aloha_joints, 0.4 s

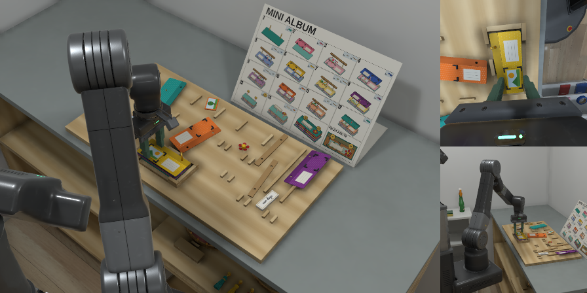R joints -30 35 94 1 53 -42, 483 168 68, -3 0 -100, -94 33 2, 41. Torso joints 415. Camera -380 -340 1145, 63 24 -74, 35 -94 0
[-0.517, 0.610, 1.634, 0.012, 0.920, -0.725, 0.37, 0.415]

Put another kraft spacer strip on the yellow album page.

[-0.391, 0.553, 1.638, 0.005, 0.974, -0.562, 0.21, 0.415]
